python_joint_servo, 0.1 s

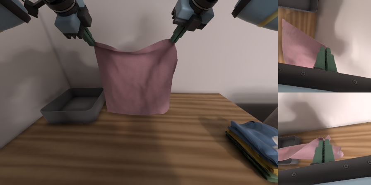R joints 156 25 -78 66 84 -81 38, 693 -147 1183, 70 21 -68, 16 -98 -13, 3. L joints 156 31 -77 78 76 -88 133, 666 188 1172, 73 -4 -68, 68 -5 73, 2. Torso joints 256. Base. Head 0 30. Camera 249 0 1181, 87 0 -50, 0 -100 0
right.servo_j([2.719, 0.430, -1.360, 1.150, 1.464, -1.417, 0.668])
right.gripper.move(0.003)
left.servo_j([2.716, 0.535, -1.351, 1.363, 1.328, -1.544, 2.315])
left.gripper.move(0.002)
torso.move(0.256)
base.move(0.000, 0.000, 0.000)
head.move(0.000, 0.523)

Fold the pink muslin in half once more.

right.servo_j([2.719, 0.430, -1.360, 1.151, 1.463, -1.417, 0.669])
right.gripper.move(0.002)
left.servo_j([2.716, 0.536, -1.351, 1.365, 1.328, -1.544, 2.316])
left.gripper.move(0.000)
